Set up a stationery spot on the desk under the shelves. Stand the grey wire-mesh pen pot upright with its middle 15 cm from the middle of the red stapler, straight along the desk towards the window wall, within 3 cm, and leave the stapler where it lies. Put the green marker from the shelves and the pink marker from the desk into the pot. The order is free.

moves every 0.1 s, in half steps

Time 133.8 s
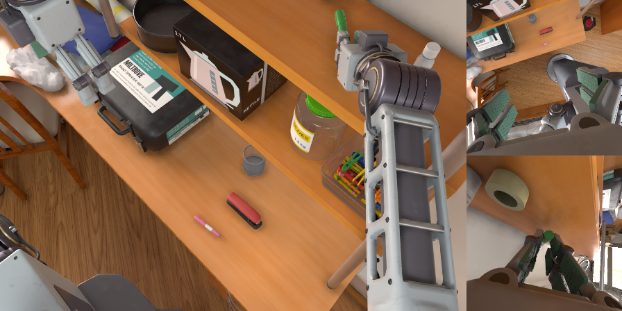C561 R550633378500555584400499500016e532612230 L441617352501600500570499428112e353606335

R479490476502496494500 L497524501497494497460e489522532
R457482453501492490500 L494554506493486491460e472542550
R440478435503486484500e511494436 L489582513487480487460e456550542
R426484421503480478500e529510423 L488598517486476485460e447554530
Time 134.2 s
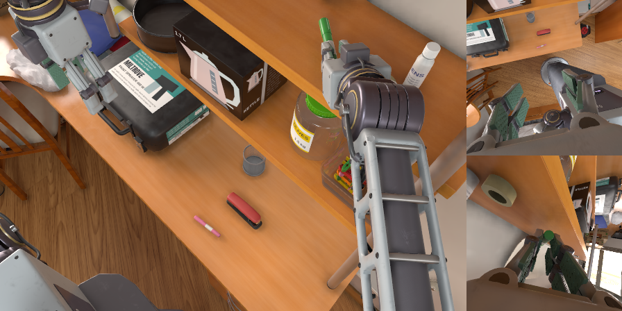C561 R540631368498553585401509492016e532610220 L440631355508599493577489437063e347613342

R426496409504472470500 L493610519482474483466e446564534
R430516404505466461500 L498616518481472483500
R448542417506462458500e546546427 L500614519480472485500
R464560433506462458500e556560443 L500610519479474486500
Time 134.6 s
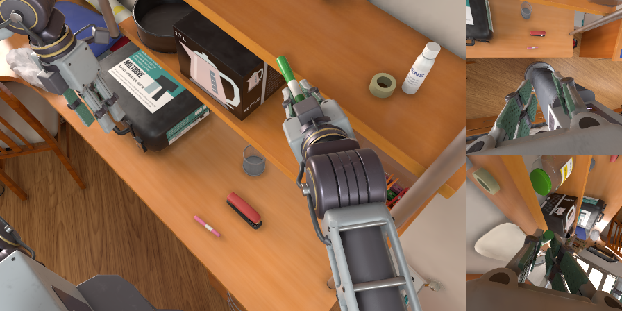C561 R526636349492550586413538470016e538615200 L439657360523595481586471457040e334631351

R482564454506468464500 L503590516482480490500
R491556470504474470500 L503570510487484494500
R496550475503478473500 L500558506489486494500
R494550475505480474500 L498556506489486494500
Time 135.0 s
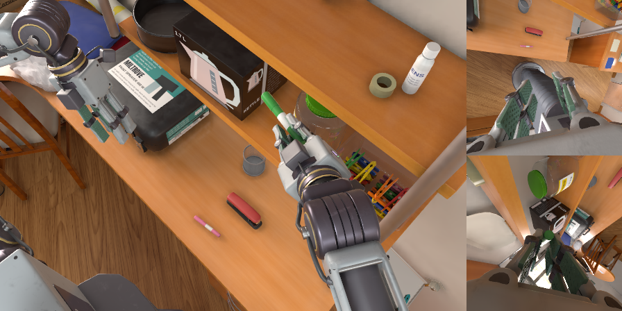C561 R525649343487549586431558457016e545624193 L441673363532591474588462472040e329651359

R493546477504482476500 L497552503491488495500e491560514
R496542482503486480500 L499544502491490497500e486518493
R499540485503486480500 L499542502491490497500e483488477
R499540485503486480500 L499542502492490497500e481470468
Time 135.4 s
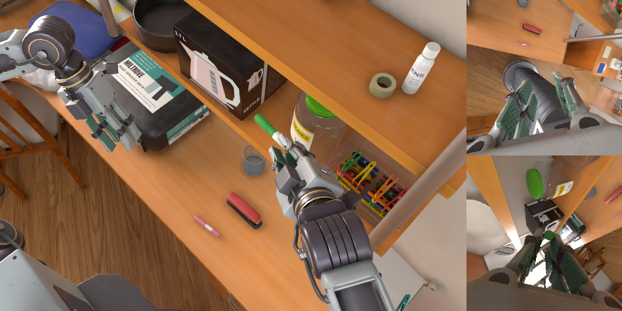C561 R524659340485549586447570451016e549630190 L441684364537588470589457482040e325658359

R499542485502486482500 L499544502492490497500e486464468
R499548485503484478500 L501548504489490496500e491460471
R498580482506476464500 L505578510483484494500e498458476
R496608480508468452500 L508608513477478492500e503478491
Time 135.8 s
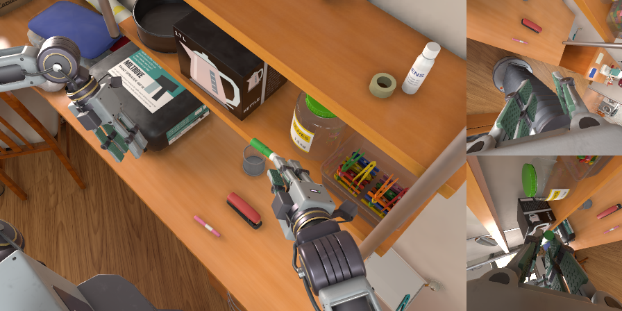C561 R523674336483550585473581448016e552635189 L442699367543583465588453497040e323649351

R494624481508462446500e521538507 L511624512475476493500
R493622485506462445500 L513622513474476495500
R491618489504464446500 L513618513473476497500
R491616490504466446500e513512536 L513616511475478498500
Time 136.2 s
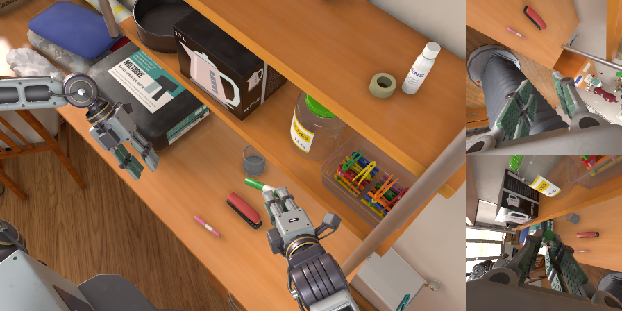C561 R522702334480553582523584451016e556642191 L445727370553573457585452522040e325653356

R493606491504468451500e510506539 L514608509477480498500
R493598491503468454500 L513600505478482501500
R494600494502468452500 L517602506478482501500
R495612496502464450500 L521612505478482503500
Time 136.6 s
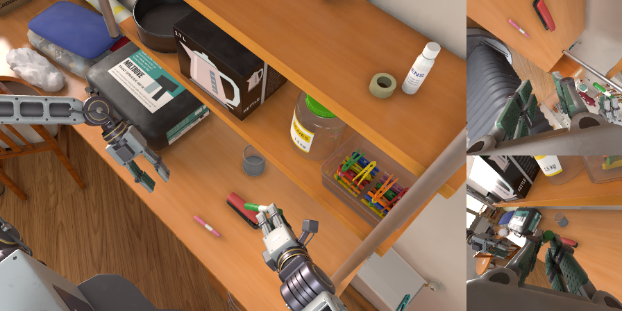C561 R520725333480559578563569464016e560647199 L449751372559565452580458542040e329668365

R494616498501462448500 L523620506475482504500
R494616500502460446500e516544558 L525620507475482504500
R492612497501460448500e513550555 L525618507475482504500
R494608494500462451500e512564546 L527618503477482507500
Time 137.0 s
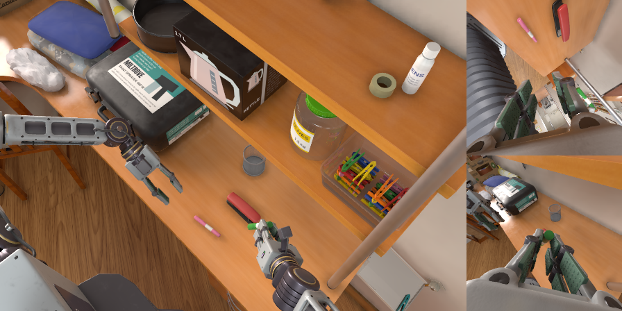C561 R519751334482566573592538489016e564659211 L454778375564557447575471559040e336692370

R499596491500466458500e510568533 L529616502478482509500
R499588489499468461500e507562528 L531616502478482509500
R501576490498472468500e505550521 L531610502478484507500
R501562490498478474500e503542516 L529600502480486508500
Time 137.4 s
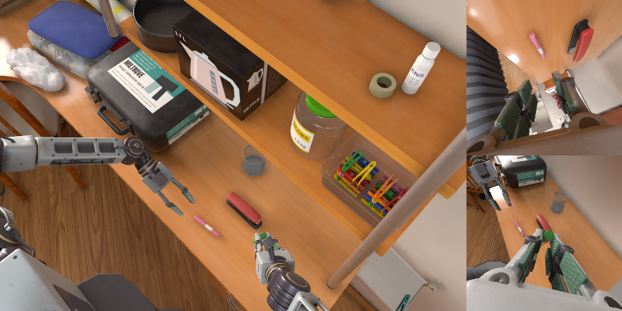C561 R519770332484571568599511511016e565673216 L461804375566551445569487572040e346715369

R503542492500486483500e500530513 L527586501485488507500
R500516494e500510506 L523572500489490507500
Re498504506 L518560498489492507500
R499492497500500500500 L515540501492494506500e539534492
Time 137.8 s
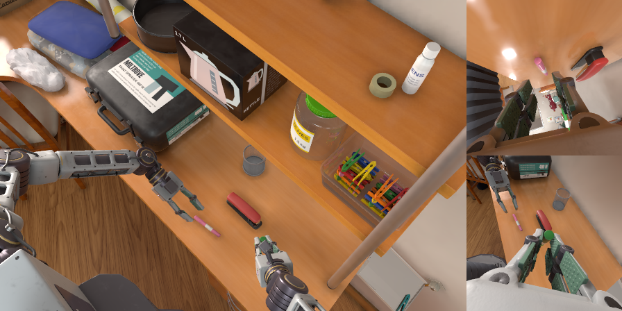C561 R519775332485572567599506515016e565677217 L466820376568548444564498577040e357729366

L509528499496496505500
L506504502
hold
L499498497
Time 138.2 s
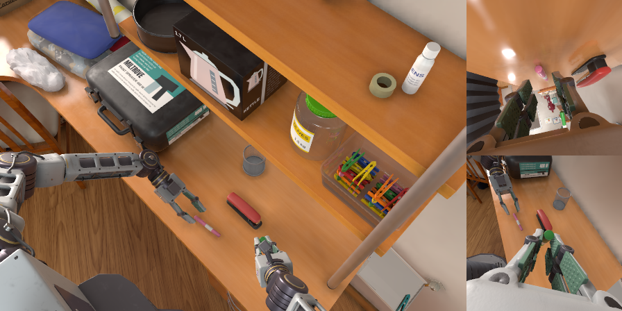C561 R519774332485573567599506516016e565676218 L467822376568549445563500577040e360732365

hold
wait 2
L499494497
L499492497
hold
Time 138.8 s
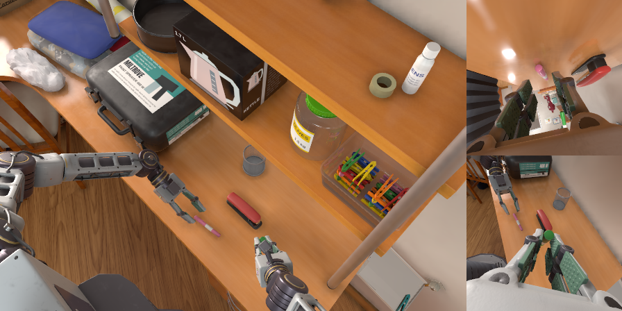C561 R519774332485573567599506516016e565676218 L467822376568549445563500578040e360731365

hold
hold
L501500496
L504502495
L505504493
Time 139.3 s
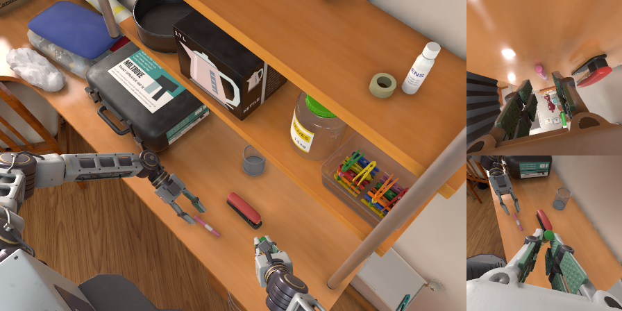C561 R519774332485573567599506516016e565676218 L467823375568549445563500577040e360732365

L504506495500498500500
L504506495
L505506493
L505506493
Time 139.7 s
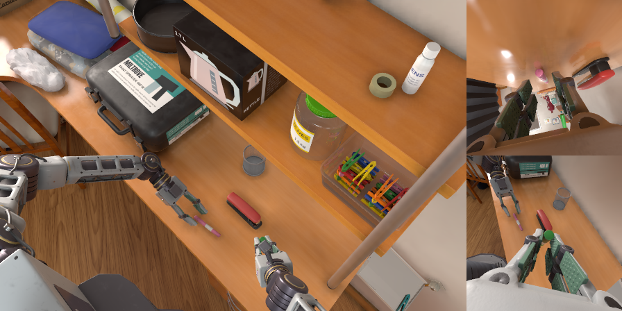C561 R519774332485573567599506516016e565676218 L468825374568549445563500578040e361733365

L505506493
L504506495501500498500
L501506496
L499506497500500500500
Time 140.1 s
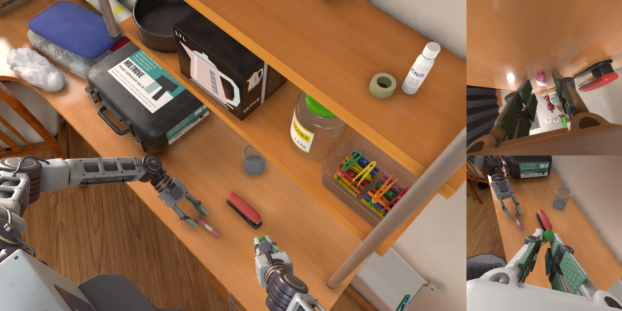C561 R519774332485573567599506516016e565676218 L469827374568548445563500578040e363735364

L499506497
L499496497
hold
hold
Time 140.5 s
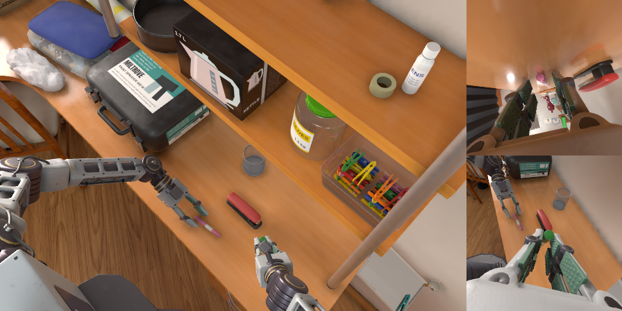C561 R519775332485573567599506516016e565676218 L469827374568548445563500578040e363735364

hold
hold
hold
L501496498500500500460
hold
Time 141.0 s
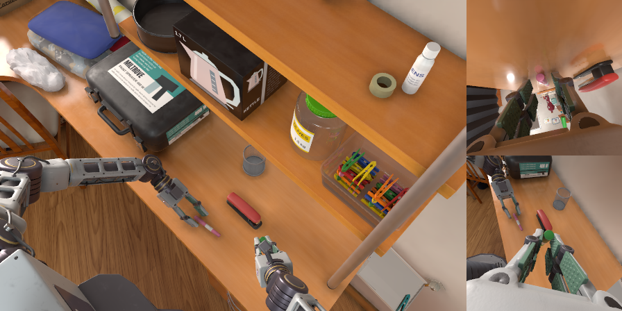C561 R519774332485573567599506516016e565676218 L469827374568548445563500578032e363735364

hold
hold
hold
hold
L499496497
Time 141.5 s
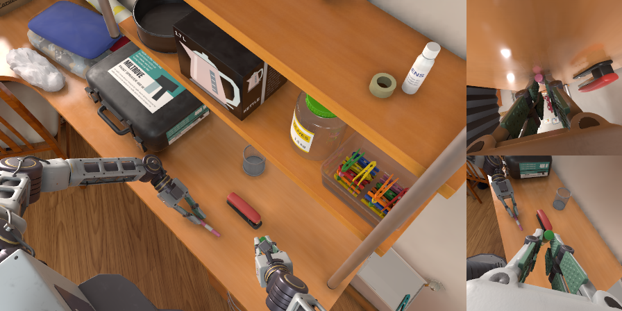C561 R519774332485573567599506516016e565676218 L469827374568548445563500578014e363735364

L499488497
L498478499
L492468504
L487464506
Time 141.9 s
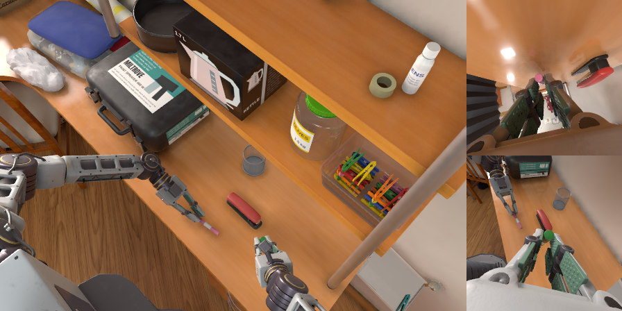C561 R519774332485573567599506516016e565676218 L468822375568549445562500578014e360733365

L490474503
hold
hold
hold
hold
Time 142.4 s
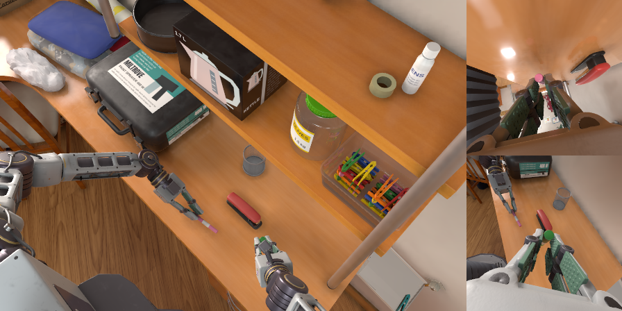C561 R519774332485573567599506516016e565676218 L467820375568548445563500578014e359731365

hold
L509480505514506496500
L518464515527512495500
L525452526540518495500
